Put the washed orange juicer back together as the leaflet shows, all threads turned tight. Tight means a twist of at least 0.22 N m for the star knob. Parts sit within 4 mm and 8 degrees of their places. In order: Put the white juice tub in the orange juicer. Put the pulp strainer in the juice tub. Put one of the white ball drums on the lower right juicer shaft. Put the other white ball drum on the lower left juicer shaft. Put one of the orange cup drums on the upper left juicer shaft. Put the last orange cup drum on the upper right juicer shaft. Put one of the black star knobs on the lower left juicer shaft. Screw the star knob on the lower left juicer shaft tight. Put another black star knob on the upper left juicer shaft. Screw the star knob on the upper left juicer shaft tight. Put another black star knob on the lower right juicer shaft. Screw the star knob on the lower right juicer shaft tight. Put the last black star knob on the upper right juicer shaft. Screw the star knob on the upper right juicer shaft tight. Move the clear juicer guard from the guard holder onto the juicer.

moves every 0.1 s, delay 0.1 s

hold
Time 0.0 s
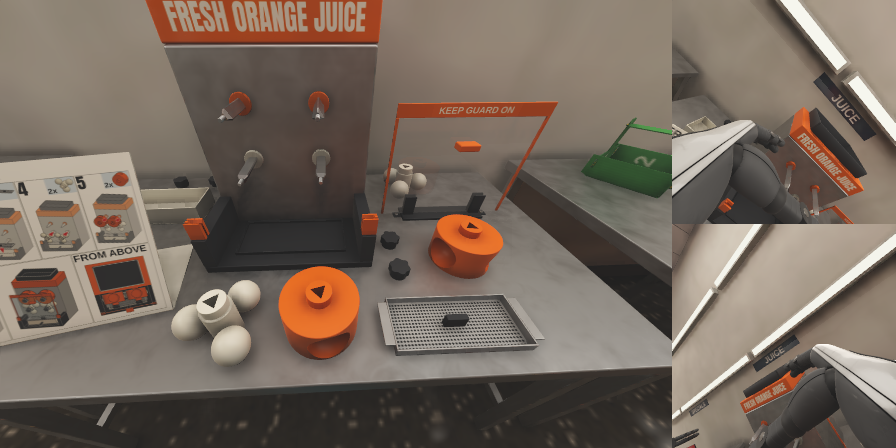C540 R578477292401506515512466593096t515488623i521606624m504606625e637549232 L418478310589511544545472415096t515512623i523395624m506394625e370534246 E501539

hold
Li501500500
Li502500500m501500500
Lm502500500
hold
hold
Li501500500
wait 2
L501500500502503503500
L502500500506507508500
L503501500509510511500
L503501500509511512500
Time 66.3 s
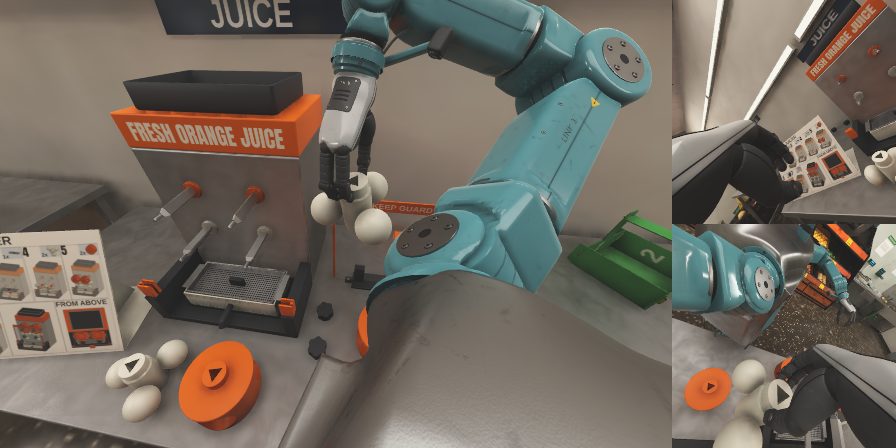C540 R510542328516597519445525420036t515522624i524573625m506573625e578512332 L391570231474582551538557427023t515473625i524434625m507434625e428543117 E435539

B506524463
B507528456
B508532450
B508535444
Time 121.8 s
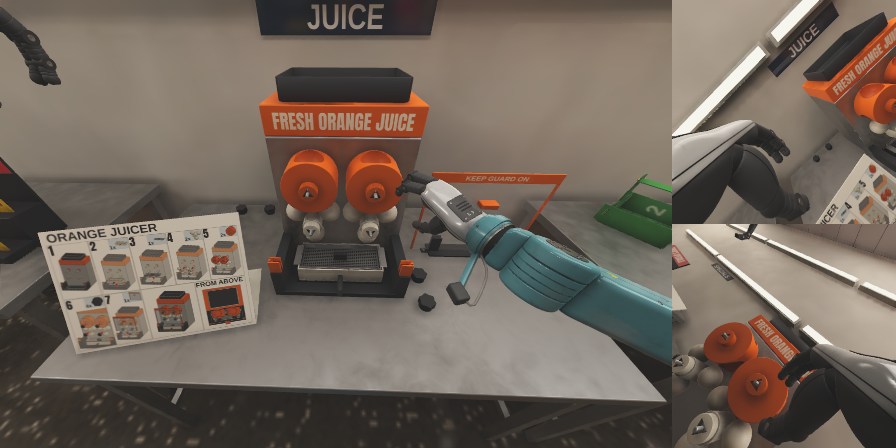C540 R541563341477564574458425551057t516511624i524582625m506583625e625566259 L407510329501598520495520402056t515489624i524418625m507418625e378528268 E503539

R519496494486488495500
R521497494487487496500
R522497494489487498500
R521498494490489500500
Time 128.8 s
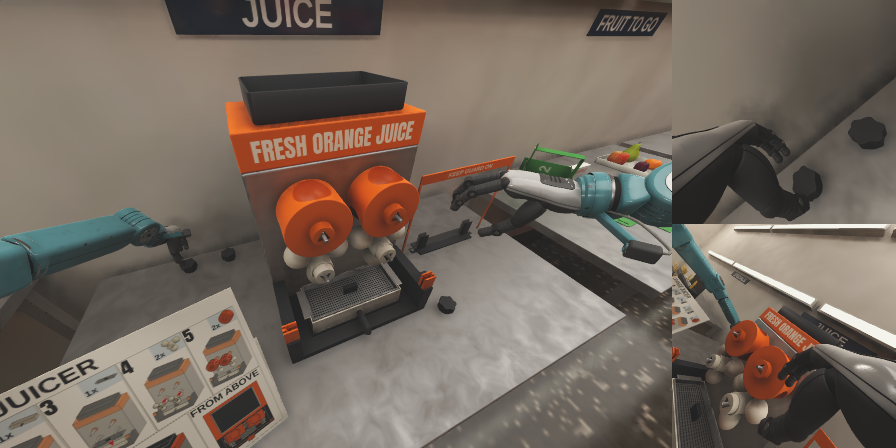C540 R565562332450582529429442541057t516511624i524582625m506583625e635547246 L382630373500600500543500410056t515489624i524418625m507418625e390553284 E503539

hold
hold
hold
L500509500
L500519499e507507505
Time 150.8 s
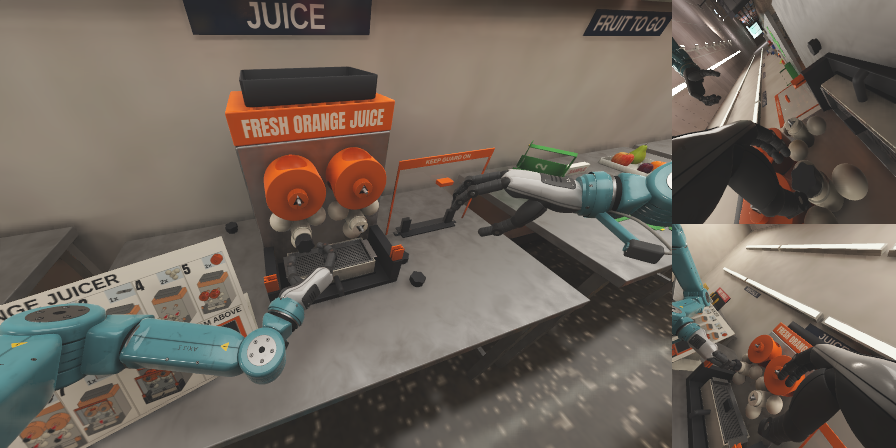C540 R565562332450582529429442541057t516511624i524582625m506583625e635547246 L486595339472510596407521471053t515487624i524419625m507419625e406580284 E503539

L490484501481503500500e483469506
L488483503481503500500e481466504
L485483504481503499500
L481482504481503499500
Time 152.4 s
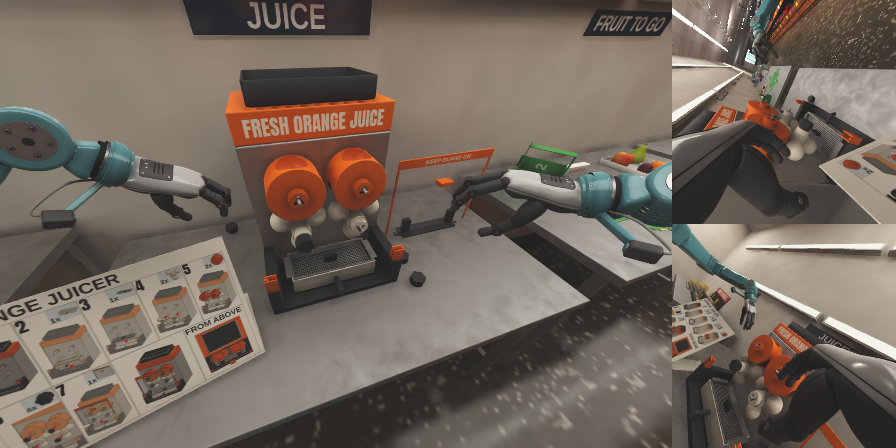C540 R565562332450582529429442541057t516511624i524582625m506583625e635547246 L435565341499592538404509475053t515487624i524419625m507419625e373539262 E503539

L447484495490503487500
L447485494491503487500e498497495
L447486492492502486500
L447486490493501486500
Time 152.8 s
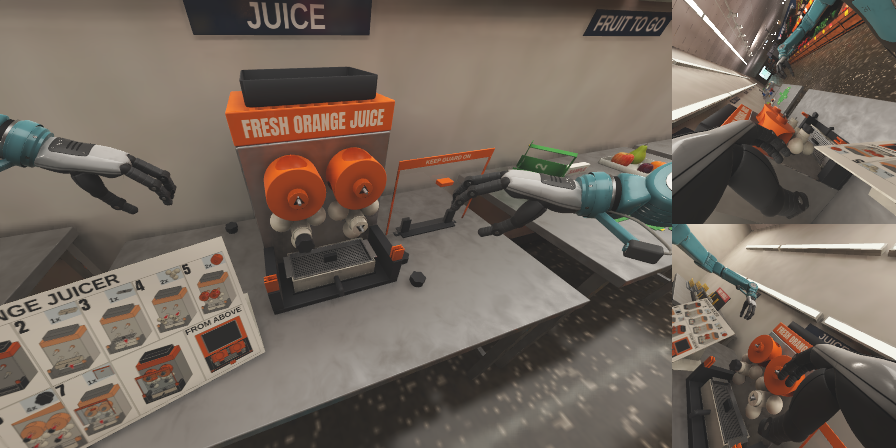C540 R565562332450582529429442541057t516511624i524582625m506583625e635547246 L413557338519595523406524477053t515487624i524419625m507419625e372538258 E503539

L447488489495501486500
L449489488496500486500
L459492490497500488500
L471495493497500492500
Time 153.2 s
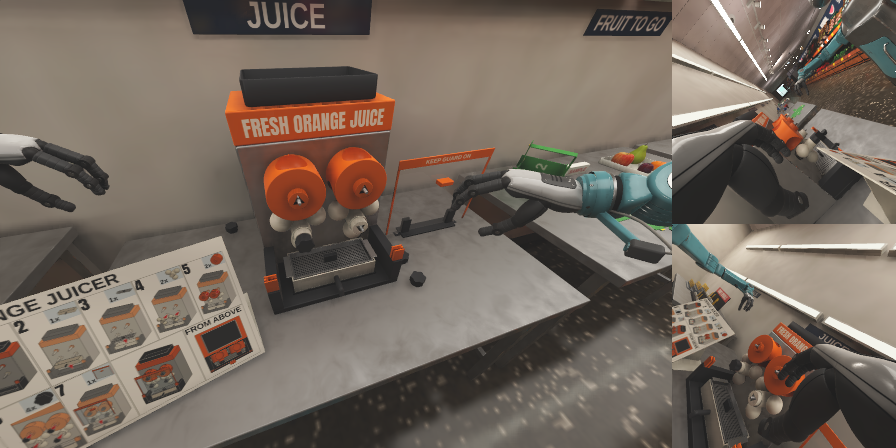C540 R565562332450582529429442541057t516511624i524582625m506583625e635547246 L390551333540590517413543476053t515487624i524419625m507419625e373538260 E503539

L485498496498500496500
hold
L499501500
hold
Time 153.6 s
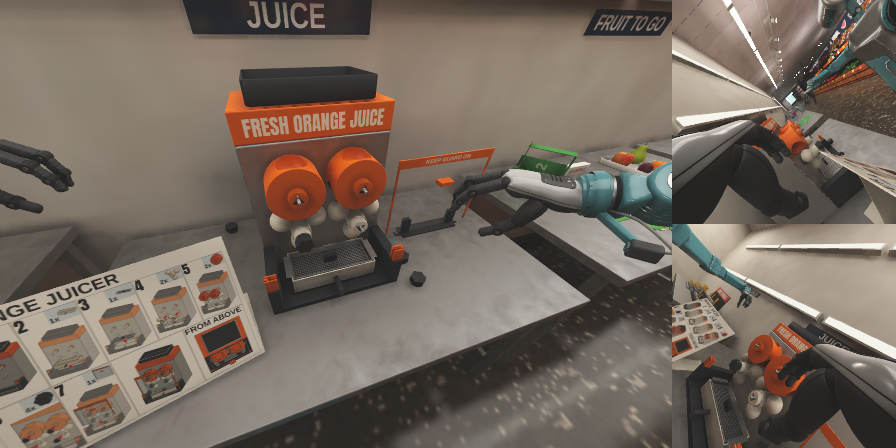C540 R565562332450582529429442541057t516511624i524582625m506583625e635547246 L383549331548586515417550475053t515487624i524419625m507419625e375537265 E503539

hold
L501500500
hold
hold
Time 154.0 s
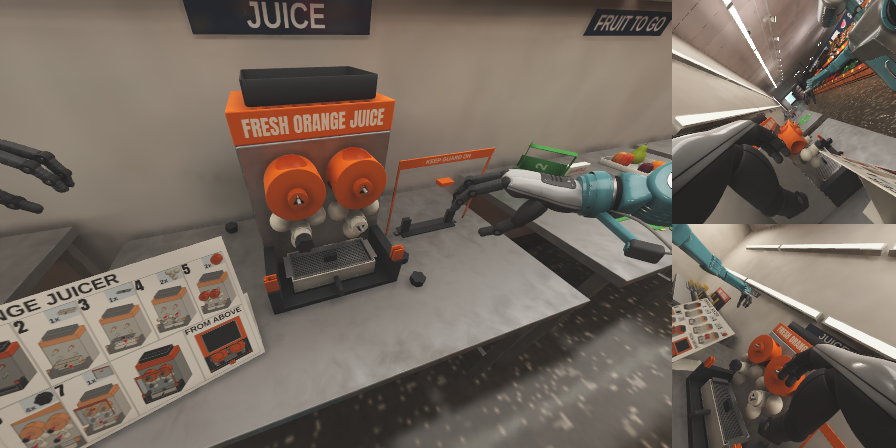C540 R565562332450582529429442541057t516511624i524582625m506583625e635547246 L383549331548587515417550475053t515487624i524419625m507419625e375537265 E503539

B501500500
B508501498
B522502494
B536502490
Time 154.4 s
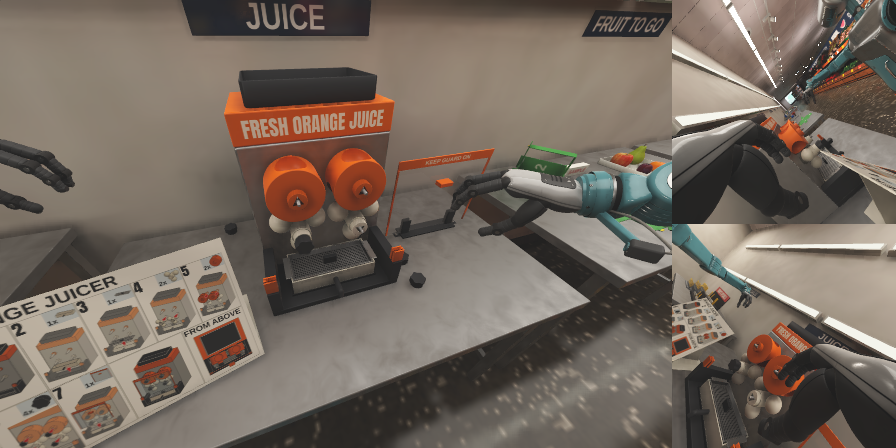C539 R565562332450582529429442540057t516511624i524582625m506583625e635547246 L383549331547587515417550475053t515487624i524419625m507419625e375537264 E503539

B547503487
B554503486
B557503485
B555503485
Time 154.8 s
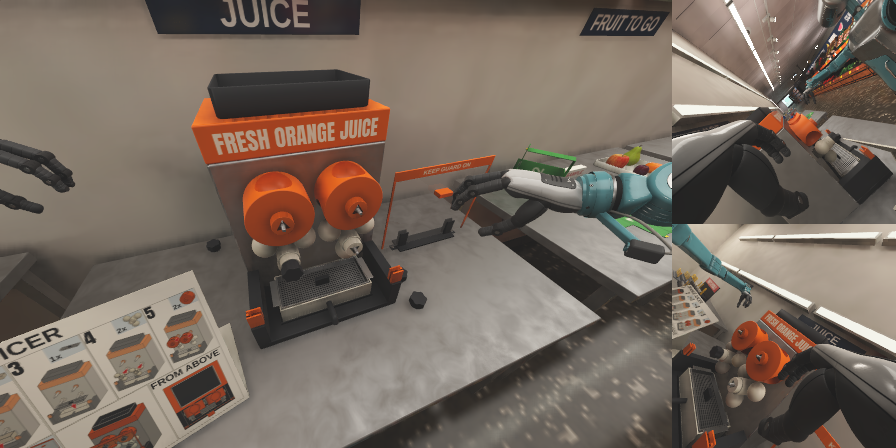C540 R565562332450582529429442541057t516511624i524582625m506583625e635547244 L383549331547587515417550475053t515487624i524419625m507419625e375537261 E503539

B548503487
B537502490
B523502494
hold
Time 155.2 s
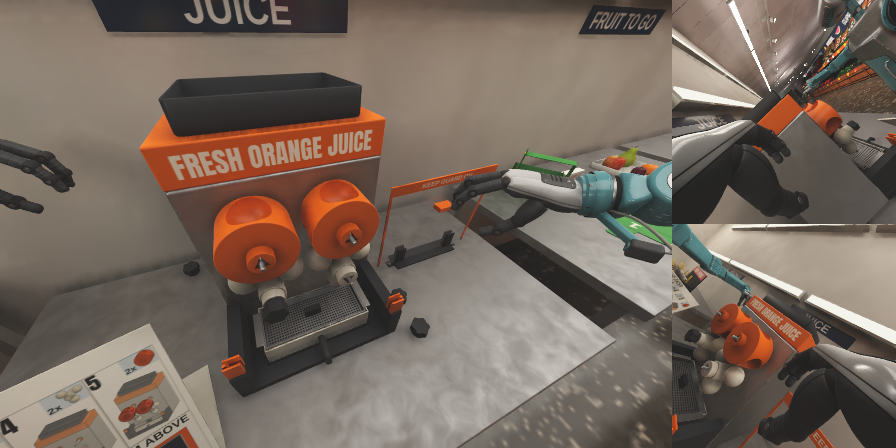C540 R565562332450582528429443541057t516511624i524582625m506583625e635547244 L383550331547587514417550475053t515487624i524419625m507419625e375537262 E503539

hold
hold
hold
hold
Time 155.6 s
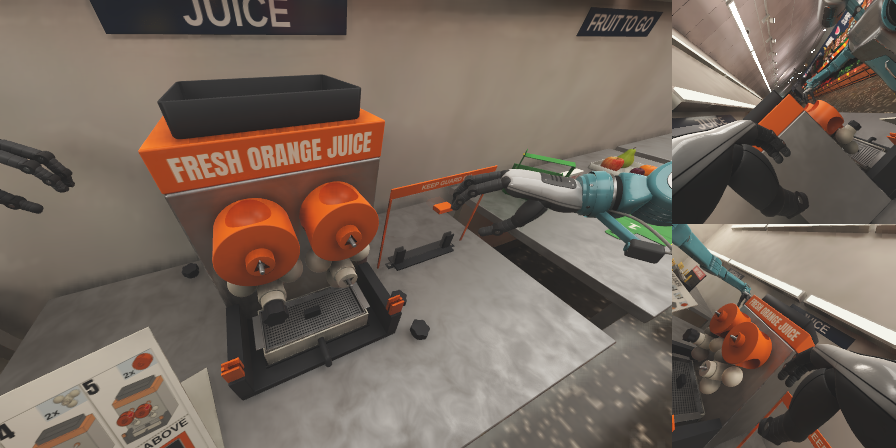C540 R565562332450582529429442540057t516511624i524582625m506583625e635547247 L383549331547587515417550475053t515487624i524419625m507419625e375537265 E503539

hold
hold
hold
hold
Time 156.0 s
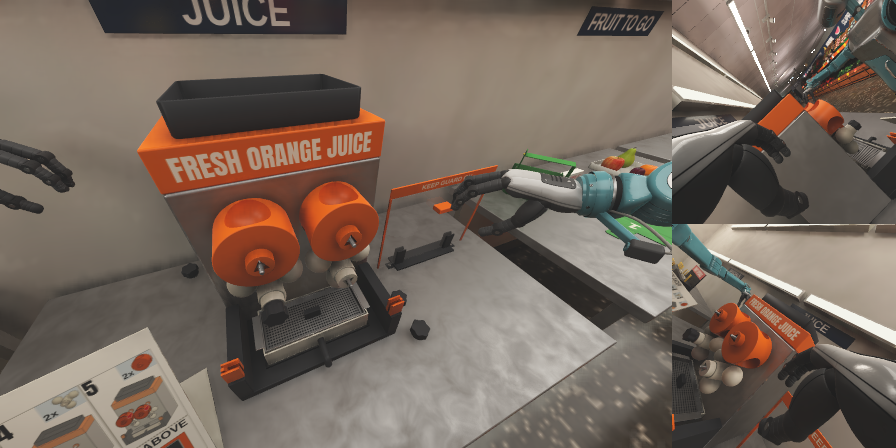C540 R565562332450582529429442541057t516511624i524582625m506583625e635547246 L383549331547587515417550475053t515487624i524419625m507419625e375537265 E503539

L501511506498496502500t500502500i500498500m500499500
L501523512495491504500
L501532517493488505500
L502535520493487505500
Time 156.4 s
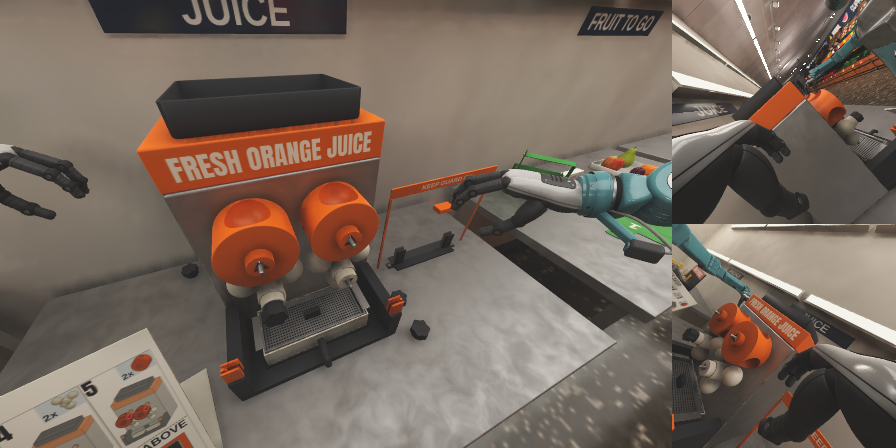C540 R565562332450582529429442541057t516511624i524582625m506583625e635547246 L383556334543589514418545466055t515488624i524418625m507418625e374538264 E503539

L503538521493486506500
L503538520493485506500
L502539520493484506500
L502539520493484506500
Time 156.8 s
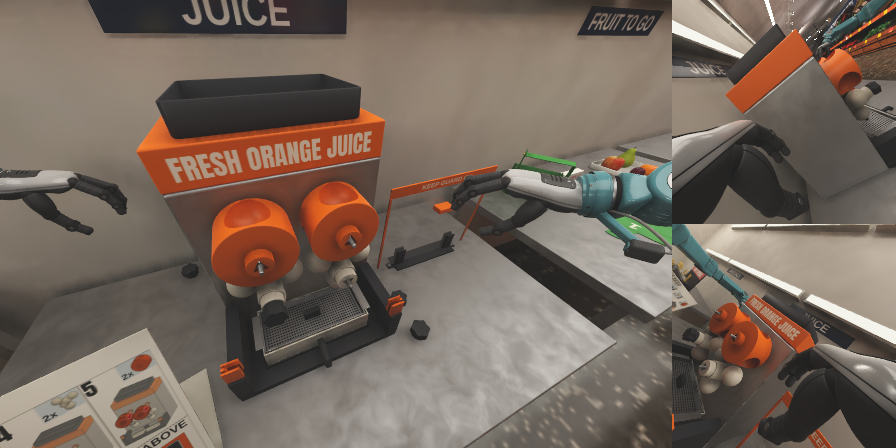C540 R565562332450582529429442541057t516511624i524582625m506583625e635547246 L384572343532594512424533444056t515489624i524418625m507418625e374542262 E503539

L503539520494485506500
L503539520494485506500e502504505
L503539520494484506500
L503539519495484506500
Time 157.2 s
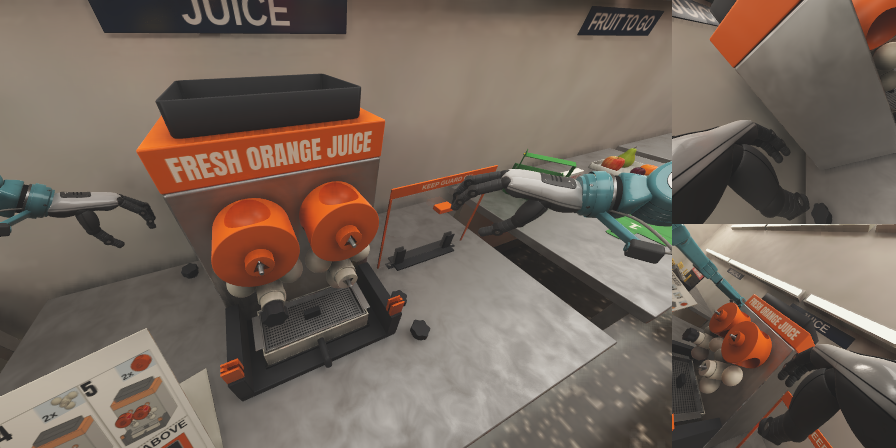C540 R565562332450582529429442541057t516511624i524582625m506583625e635547246 L384589352521597508437520425056t515489624i524418625m507418625e374545263 E503539

L503541519495484506500
L503541519496484506500
L504541518496484506500
L504541517496484506500
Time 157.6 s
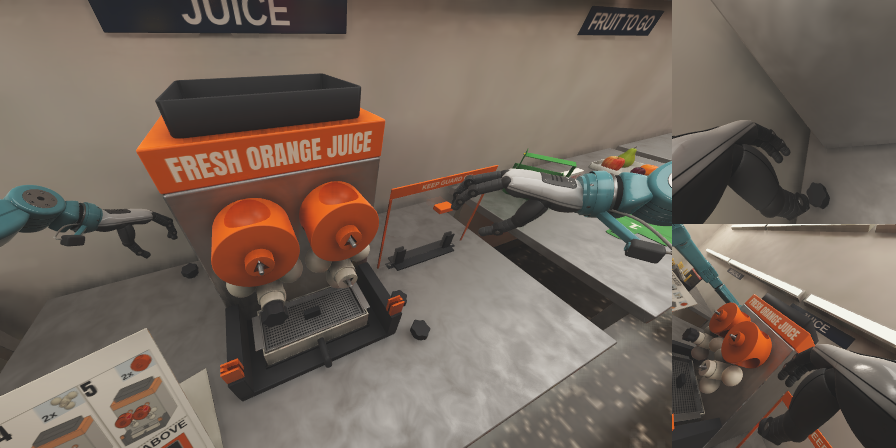C540 R565562332450582529429442541057t516511624i524582625m506583625e635547246 L385607360511599505455509411056t515489624i524418625m507418625e377549267 E503539

L502541516497484506500
L502541515497485506500e515508518
L502534511498487505500
L501524508499490504500
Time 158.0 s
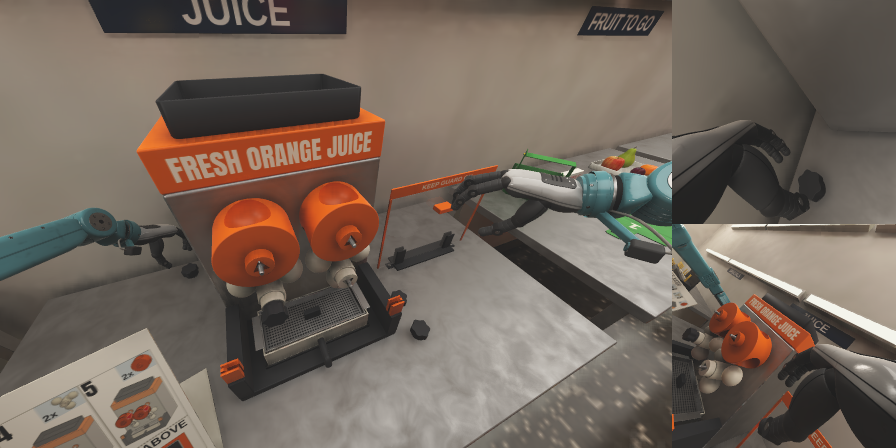C540 R565562332450582529429442541057t516511624i524582625m506583625e635547246 L386625366503600501476501403056t515489624i524418625m507418625e382553275 E503539

L500514503499494502500
L500505502
L500501501
hold
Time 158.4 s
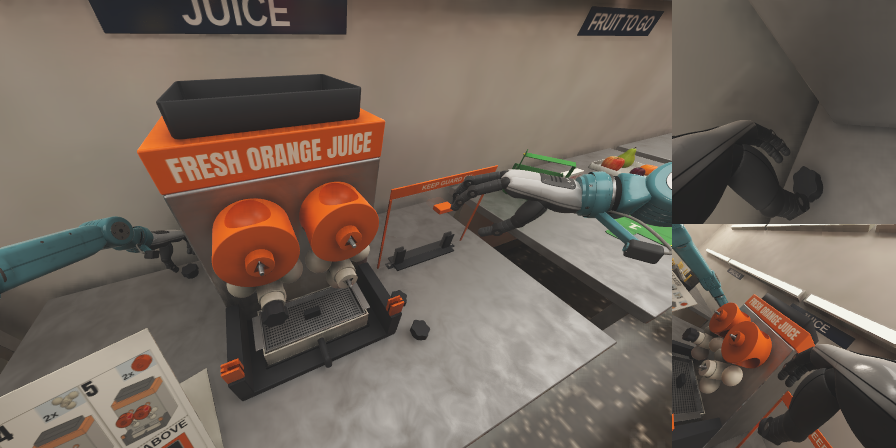C540 R565562332450582529429442541057t516511624i524582625m506583625e635547246 L386630368500600500483500401056t515489624i524418625m507418625e385555278 E503539

hold
L500510499
L500519499500499500500
L499523499
L500520500500499500500t500497500i500503500m500502500
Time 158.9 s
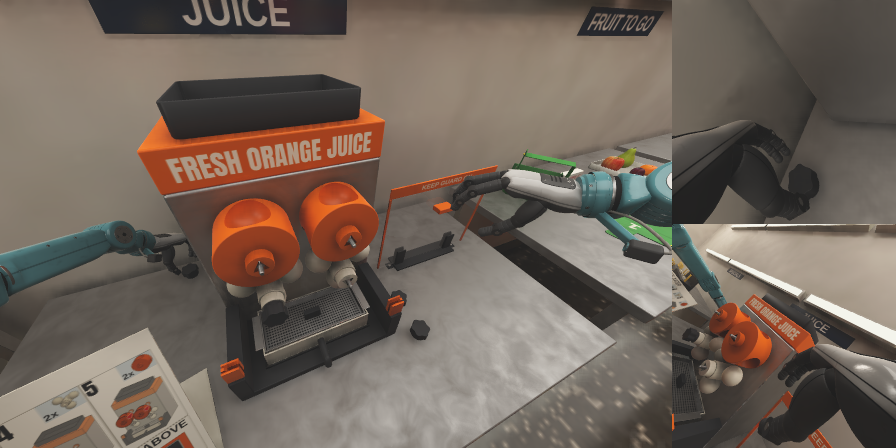C540 R565562332450582529429442541057t516511624i524582625m506583625e635547246 L386634367500600500484500401056t515489624i524418625m507418625e386557279 E503539

L500513500t500495500i500505500m500505500
L500506500t500495500i500505500
Lt500495500i500505500m500505500
Lt500496500i500505500m500505500
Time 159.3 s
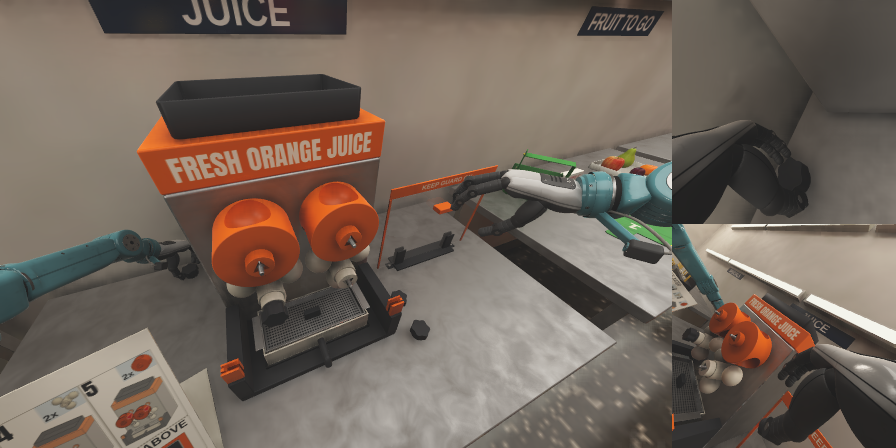C540 R565562332450582529429442541057t516511624i524582625m506583625e635547246 L386640367500600500484500401048t515485624i524422625m507422625e389561280 E503539

Lt500496500
Li500501500m500501500
Lt500489498i499505499m500504499
Lt501480495i499509498m499509497
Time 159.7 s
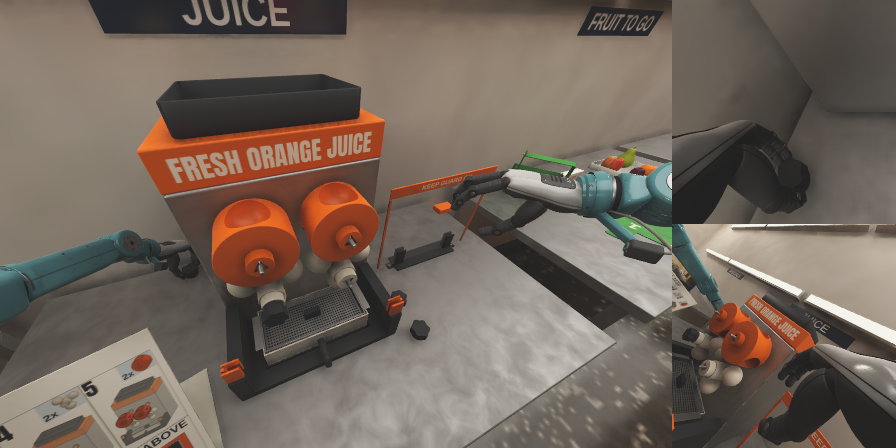C540 R565562332450582529429442541057t516511624i524582625m506583625e635547246 L386640367500600500484500401041t515482625i524426625m507426625e389561280 E503539

L500497500t502478495i499511498m499511497
L500487500t502478495i499513498m499513497
L500474500500501500500t501482496i499511498m500511497
L499463497501505499500t501485497i499508499m500509498
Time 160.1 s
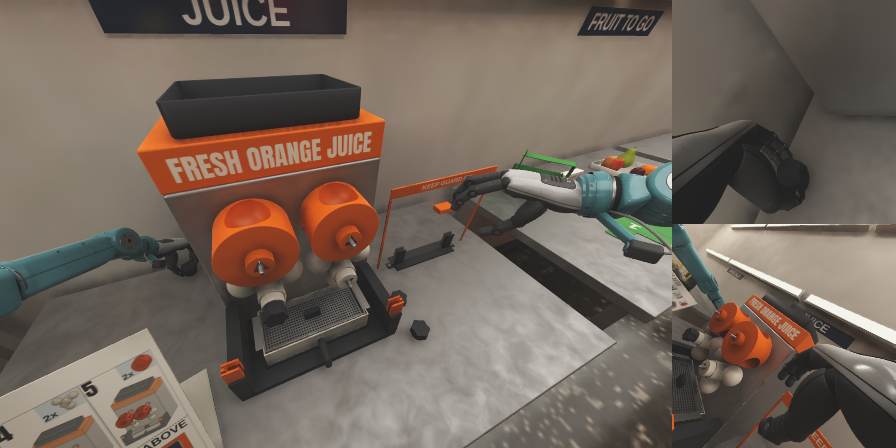C540 R565562332450582529429442541057t516511624i524582625m506583625e635547246 L386636367500600500484500401037t515479624i524428625m506427625e388560279 E503539

L499458493501509497500e484480485
L498457489502513495500t501483496i499508498e484482483
L498457486503516494500t501481496i499510498m500510497
L497457484504517494500t502479495i499511498m500511497
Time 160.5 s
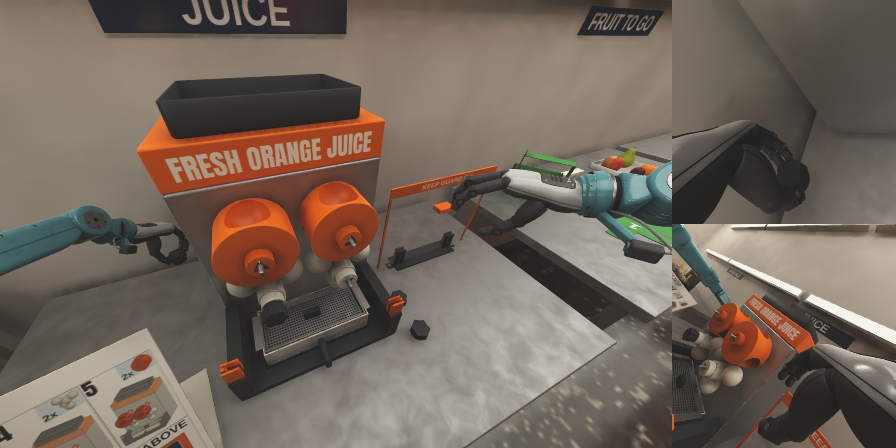C540 R565562332450582528429442541057t516511624i524582625m506583625e635547246 L386619364505600502470504405037t515479624i524428625m506427625e381552273 E503539

L497458483504517494500t502477494m500512496
L497459482504516494500
L497459482505516494500i498511497
L497459481505516494500
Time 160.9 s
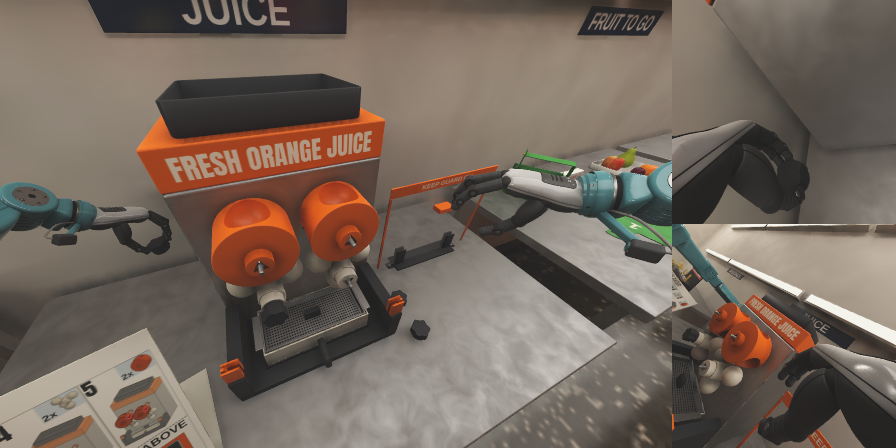C540 R565562332450582529429442541057t516511624i524582625m506583625e635547246 L385600357514599507448513415037t515479624i524428625m507427625e376548266 E503539

L497460481505516494500
L497460481505516494500
L497461480506515494500
L497461480506515494500
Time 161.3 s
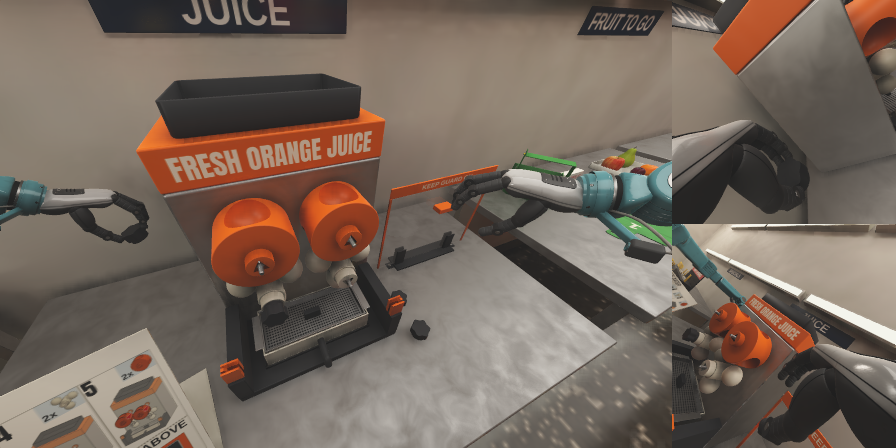C540 R565562332450582529429442541057t516511624i524582625m506583625e635547246 L384583348525596510431525431037t515479624i524428625m507427625e374545262 E503539

L497461480506515494500e500490500
L498462481507515493500e501491502
L498462480507515493500e502492503
L498463480507515494500e503492505
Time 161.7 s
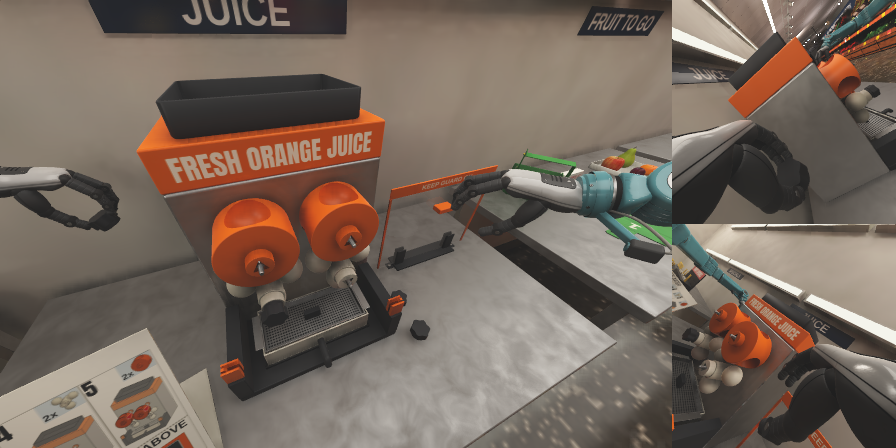C540 R565562332450582529429442541057t516511624i524582625m506583625e635547246 L383566340536592514421538451037t515479624i524428625m507427625e373541261 E503539

L498464481507515494500
L499469483506512495500
L499476487505509496500
L499487493502505498500t502480495i499509498m499510497
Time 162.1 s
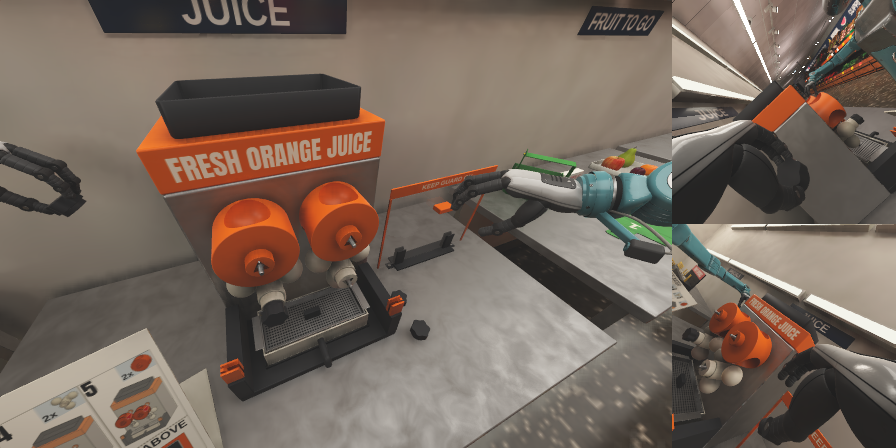C540 R565562332450582529429442541057t516511624i524582625m506583625e635547246 L383551332546588515417548472037t515479624i524428625m507427625e374538263 E503539

L500496498500502499500t502484497i499507499m500508498
hold
hold
Lt501484497 B499499501
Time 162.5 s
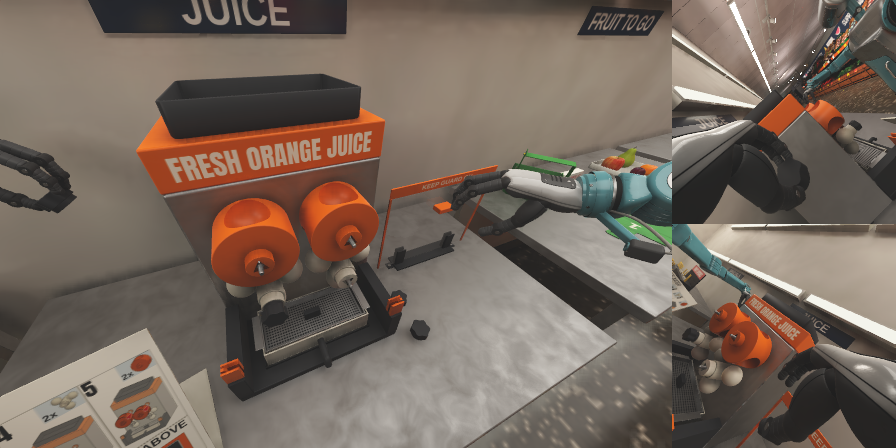C540 R565562332450582529429442541057t516511624i524582625m506583625e635547246 L383549331548587515417550475037t516480624i524427625m507427625e375537265 E503539

B497494505
B494485513
B489474523
B485463533
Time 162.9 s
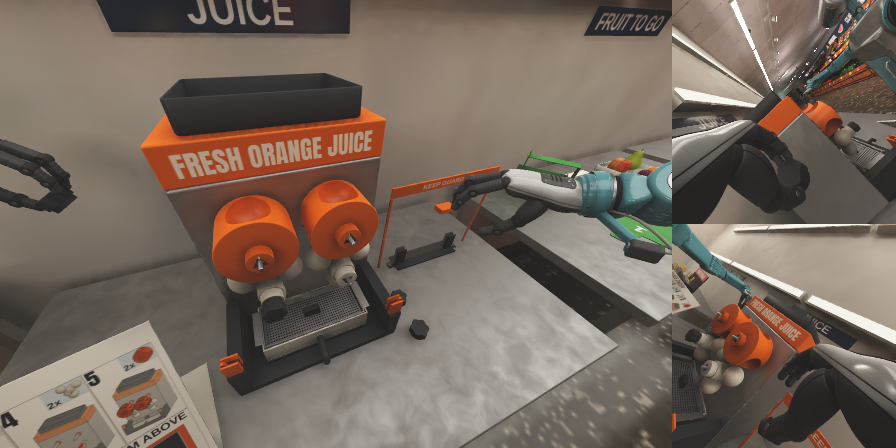C540 R565562332450582528429443541057t516511624i524582625m506583625e634547245 L383549331548587514417550475037t516480624i524428625m507427625e375537266 E503539

B482455540
B480448546
B479444550
B478441552
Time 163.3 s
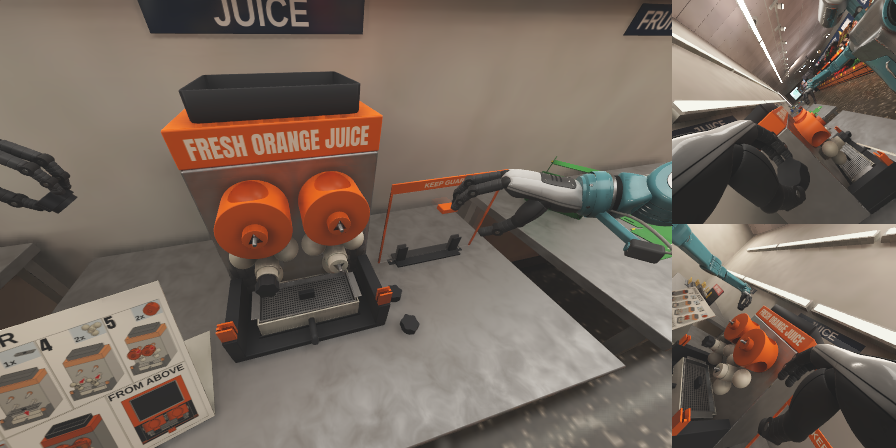C540 R565562332450582528429443541057t516511624i524582625m506583625e633547245 L383549331548587514417550475037t516480624i524428625m507427625e373537269 E503539

B478441552
B478443551
B480447547
B482452542
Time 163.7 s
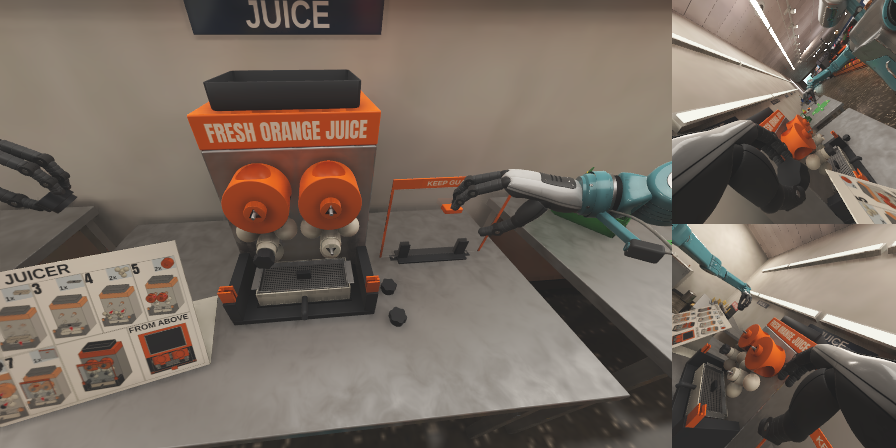C540 R565562332450582528429442541057t516511624i524582625m506583625e632547245 L383549331548587515417550475037t516480624i524428625m507427625e373537269 E503539

B485460536
B488470528
B492480518
B496491508
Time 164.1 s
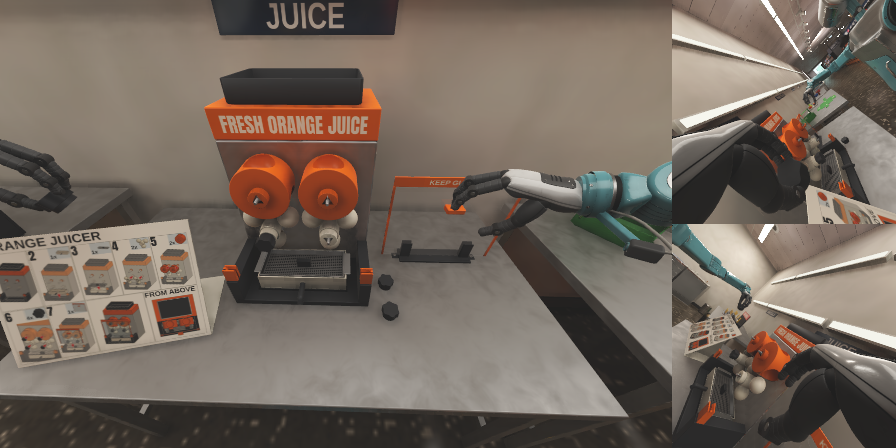C540 R565562332450582529429442541057t516511624i524582625m506583625e633547246 L382549331548587515417550475037t516480624i524428625m507427625e374537266 E503539

hold
L499501501
hold
hold
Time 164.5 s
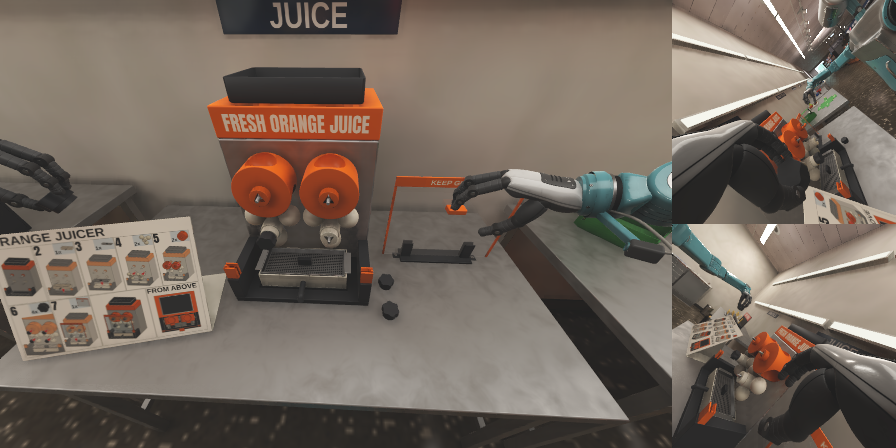C540 R565562332450582528429443541057t516511624i524582625m506583625e635547246 L383549331548587514417550475037t516480624i524428625m507427625e375537265 E503539

hold
hold
L511500509499496504500
L523499518498491509500
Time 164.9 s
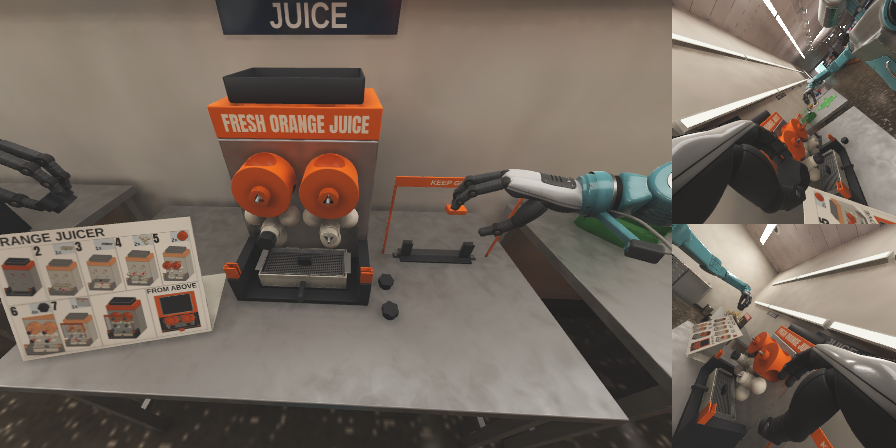C540 R565562332450582529429442541057t516511624i524582625m506583625e635547246 L383549331547587515417549474037t516480624i524428625m507427625e375537265 E503539

L531499522499488511500t500483496i499508498m499509497
L534499523500486512500t501481496i499509498m499510497
L535501523500485512500t501478495i499511498m499511497
L535501522501484511500t502477494m500512496
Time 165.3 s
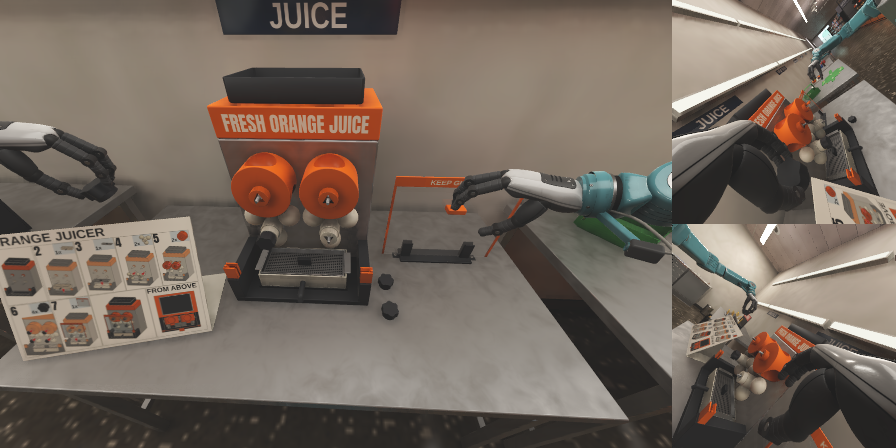C540 R565562332450582529429442541057t516511624i524582625m506583625e635547246 L396549341528594520416534458037t515480624i524428625m506427625e373537260 E503539

L534502520503484510500
L534503517505484509500
L533504514507483508500
L532505512509484506500
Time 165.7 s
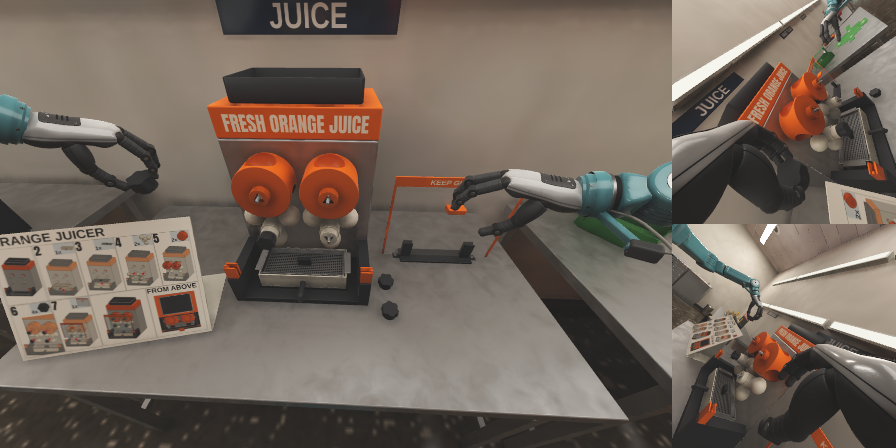C540 R565562332450582529429442541057t516511624i524582625m506583625e635547246 L409551349509596528424524440037t515479624i524428625m506427625e372537259 E503539

L531506510511485505500
L529507507512485504500
L527508504514487502500
L525509501515488501500
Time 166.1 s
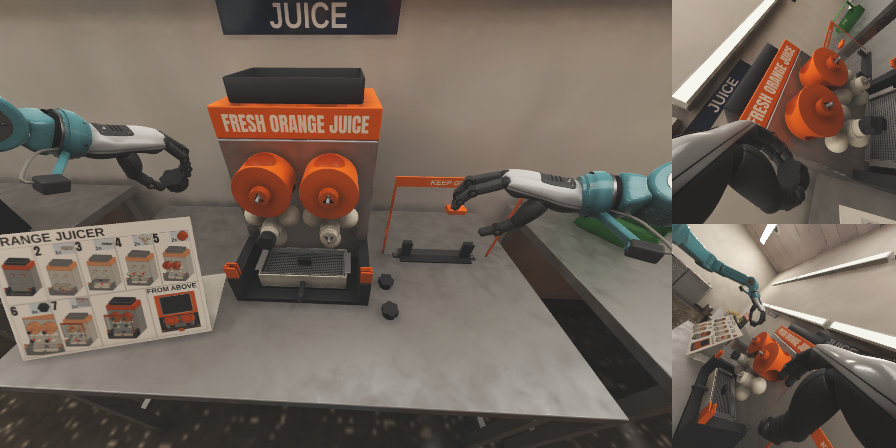C540 R565562332450582529429442541057t516511624i524582625m506583625e635547246 L422554354493590543437530428037t515479624i524428625m506427625e372537258 E503539

L522510499516490499500
L520510497517491498500e498505496
L518510495518493497500
L518509494518495496500
